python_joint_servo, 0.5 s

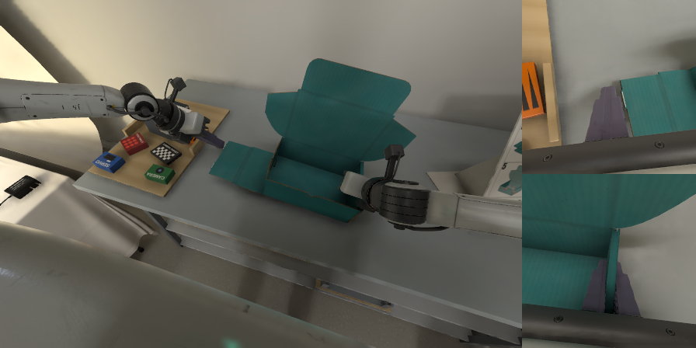R joints 85 39 -113 116 -154 65 105, 540 -131 22, 69 7 -72, -2 -99 -12, 9. L joints 101 67 -121 104 -92 32 35, 549 286 47, 49 -34 -80, -10 -94 33, 0. Torso joints 347. Base. Head 17 52. Camera 140 22 489, 59 18 -79, 29 -96 0
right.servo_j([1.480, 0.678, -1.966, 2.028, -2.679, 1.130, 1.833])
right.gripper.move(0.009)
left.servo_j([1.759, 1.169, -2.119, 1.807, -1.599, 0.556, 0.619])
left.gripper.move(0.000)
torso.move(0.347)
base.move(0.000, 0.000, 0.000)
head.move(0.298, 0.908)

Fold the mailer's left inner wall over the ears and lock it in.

right.servo_j([1.442, 0.678, -1.972, 2.025, -2.773, 1.138, 1.880])
right.gripper.move(0.000)
left.servo_j([1.693, 1.125, -2.111, 1.795, -1.594, 0.472, 0.639])
head.move(0.296, 0.907)
